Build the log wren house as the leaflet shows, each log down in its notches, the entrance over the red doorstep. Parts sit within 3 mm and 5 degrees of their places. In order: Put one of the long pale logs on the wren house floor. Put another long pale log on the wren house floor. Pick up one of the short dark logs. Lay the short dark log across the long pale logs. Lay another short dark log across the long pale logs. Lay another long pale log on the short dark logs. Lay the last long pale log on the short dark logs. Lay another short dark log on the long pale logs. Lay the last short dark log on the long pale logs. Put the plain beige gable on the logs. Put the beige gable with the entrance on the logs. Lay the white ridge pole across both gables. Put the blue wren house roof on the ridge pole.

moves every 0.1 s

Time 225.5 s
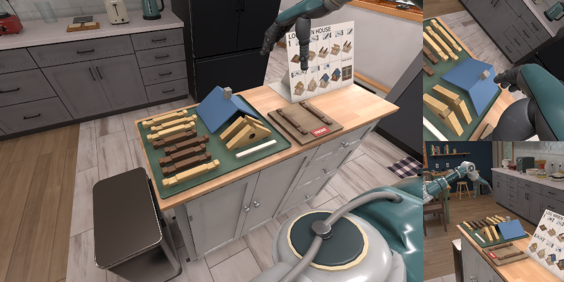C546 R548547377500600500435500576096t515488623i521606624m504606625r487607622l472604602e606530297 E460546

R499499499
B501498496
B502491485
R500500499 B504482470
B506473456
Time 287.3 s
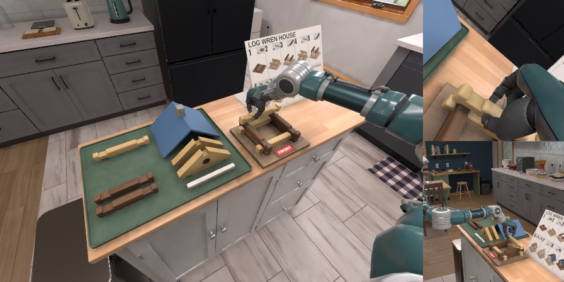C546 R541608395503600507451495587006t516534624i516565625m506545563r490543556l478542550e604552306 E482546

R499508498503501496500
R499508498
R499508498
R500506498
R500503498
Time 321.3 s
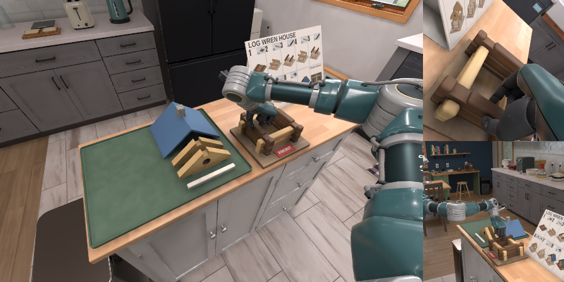C546 R541609380501600500588499548010t514530624i515565625m507545563r490543556l478542551e586549322 E482546

R499487498500499500500t500498500i500502500
R492479496500496500500t500493500i500506500m500500502r500499501l500499501
R485474493500491500500t500497500i500502500m500499505r500499502e500488499
R478478491500486500500t501496500i500502500m500498507r500498506l501498505
R474486490500483500500m500499507r500499504l500499503
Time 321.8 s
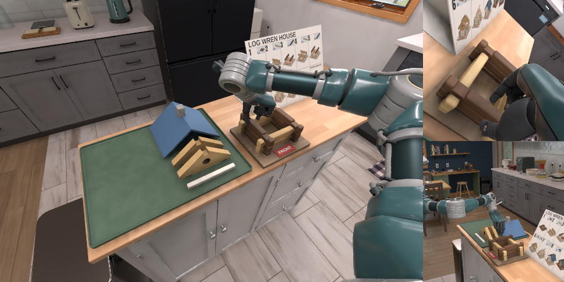C546 R536599378501600500581500558016t514525624i515569625m507544567r490542558l478541552e586544321 E482546

R474492490500482500500m500500502l501499506
R477494490500481500500m500500502r500498503
R478496491500481500500m500500502r500498503l501499504
R479497491500481500500r500499503l500500502
R479498491500481500500m500500502r500500502l500500501e501497499
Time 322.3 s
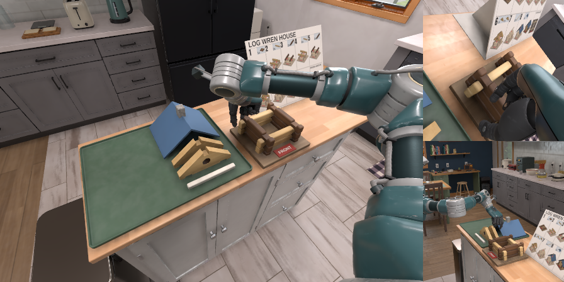C546 R523596374501600500556500583017t515524624i515570626m507543572r490539564l479539559e585543322 E482546

R480498491500482501500m499500502l500500501e503497498
R481498492500482501500r500501502e503499498
R481499492500481500500e504501498
R481499492501481500500m500501501e503500498
R480499492500481501500
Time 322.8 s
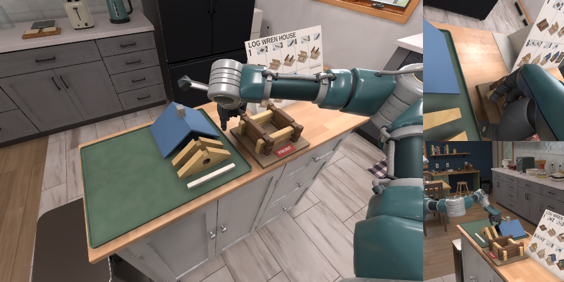C546 R513596370501600500525500597017t515524624i515570626m506543574r490540566l479539560e586543321 E482546

R480499491500481500500
R480499492500481500500
R480499492500481501500
R479499491500482501500
R479499491500482500500
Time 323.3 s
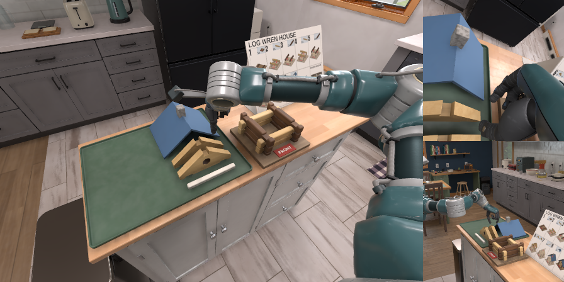C546 R502596366500600500490500599018t515524624i515570626m506544574r490540566l479539560e586543321 E482546

R478499491500481500500
R477500490500481501500e496499502
R476501490500483501500
R478503491500485501500
R480505492500488500500
